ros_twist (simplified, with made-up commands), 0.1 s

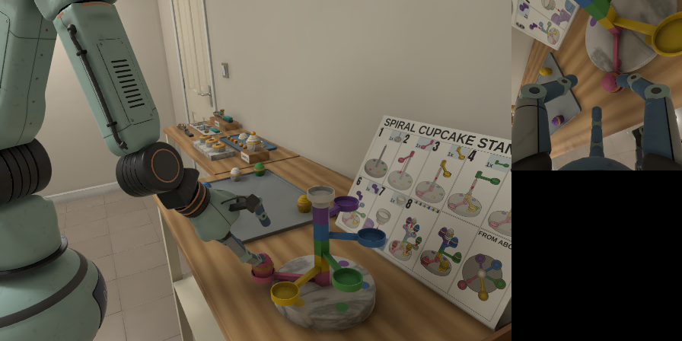R 377 -196 991, 66 12 -74, -73 -14 -67, 65, tips 0 -41 147, 36 21 147, -35 20 147. Base. Camera 140 -759 1344, 39 86 -33, 90 -44 -8

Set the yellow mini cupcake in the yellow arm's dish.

twist: {linear: {x: 0.172, y: 0.164, z: 0.042}, angular: {x: -0.02, y: -0.01, z: 0.14}}
gripper: {position: 0.066}
thumb: {thumb_x: 0.000, thumb_y: 0.000, thumb_z: 0.000}
index: {index_x: 0.000, index_y: 0.000, index_z: 0.000}
middle: {middle_x: 0.000, middle_y: 0.000, middle_z: 0.000}
cmd_vel: {linear: {x: 0.000, y: 0.000}, angular: {z: 0.00}}
